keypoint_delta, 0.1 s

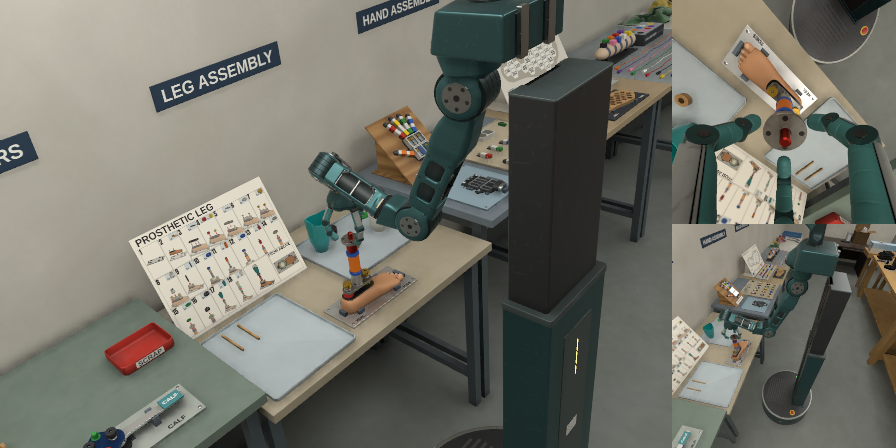R -82 876 1454, -1 100 0, -52 -1 -85, 63, tips 0 -39 153, 34 20 153, -34 20 152. Base. Camera 1119, -7 50 86, 99 14 0

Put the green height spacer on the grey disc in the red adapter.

R505480499490500499496500510t500503499i496498500m504498500 B500500500
